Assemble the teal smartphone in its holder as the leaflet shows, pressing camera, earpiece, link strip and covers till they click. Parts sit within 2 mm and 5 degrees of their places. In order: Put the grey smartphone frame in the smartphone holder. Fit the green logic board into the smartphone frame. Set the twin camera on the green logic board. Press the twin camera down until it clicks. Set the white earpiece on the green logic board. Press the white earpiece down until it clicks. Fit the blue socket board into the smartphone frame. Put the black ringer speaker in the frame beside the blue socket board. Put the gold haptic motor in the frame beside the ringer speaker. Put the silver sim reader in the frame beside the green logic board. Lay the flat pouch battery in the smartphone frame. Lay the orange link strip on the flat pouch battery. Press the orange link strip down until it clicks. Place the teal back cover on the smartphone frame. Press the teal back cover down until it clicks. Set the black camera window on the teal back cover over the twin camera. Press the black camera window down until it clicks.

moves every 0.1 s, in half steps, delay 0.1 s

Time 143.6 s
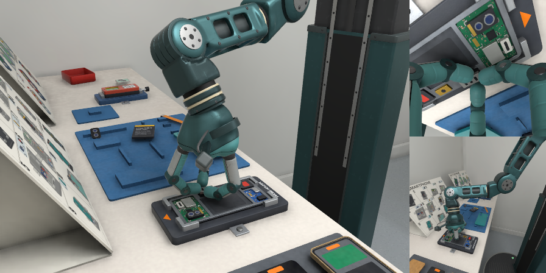C524 R501591385489599511418485555010t500485637i509505635m487507636e537516436

Rt500503498i502501501m502497499
Ri500500499m502498499
R500504500m502497498
R500506500498498501500m503497498
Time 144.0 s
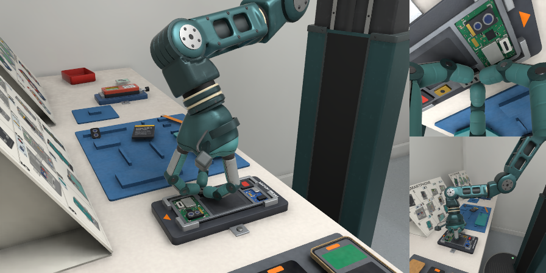C524 R501591385489599510418485555010t500486636i510506635m487508637e537516436

R500506500
R501506502
hold
R502502499
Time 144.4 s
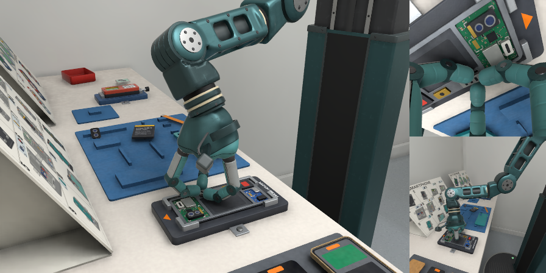C524 R501592385489599509418485555010t500486636i509505635m487508637e537516436

R504500498
R504502498499500498500
R500502500491500491500
R498500501486500484500t500502499m502498498
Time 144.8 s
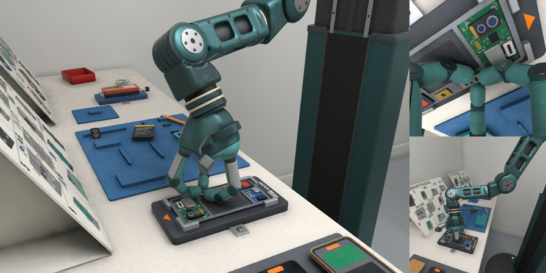C524 R502593385490599508417487555010t500486636i509505635m487508637e537516436

R498500501488502488500t500501500m501499499
R498500501t500499500m499500500
R500500500499500498500t500498500i501501500m499501500
R500500500t500497500i502501500m498501500
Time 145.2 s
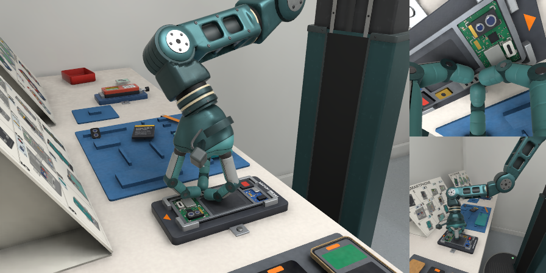C524 R501593385497600502417496556010t500486636i509505635m487508637e536516437

Ri503502500m497502500
hold
hold
hold
